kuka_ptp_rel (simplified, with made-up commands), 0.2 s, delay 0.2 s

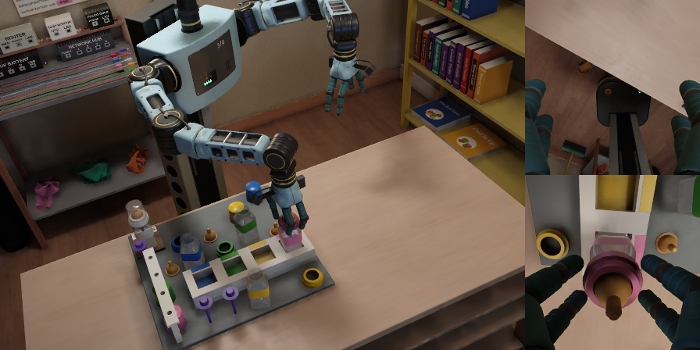R joints 91 36 -88 51 -91 93 41, 611 -319 147, -1 1 -100, -90 43 1, 48, tips 19 -32 130, 19 32 131, -19 32 131, -19 -32 131. L joints 107 21 -92 71 -76 99 -39, 539 91 254, 0 0 -100, 0 -100 0, 112, tips 19 66 131, 19 -66 131, -19 -66 131, -19 66 131. Torso joints 679. Base. Camera 1221 -1055 1107, -52 56 -64, 79 60 -11

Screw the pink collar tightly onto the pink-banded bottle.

R: PTP_REL {A1 -0.02, A2 0.04, A3 0.06, A4 0.13, A5 -0.24, A6 0.08, A7 -23.07}
R: GRIP(48.5)
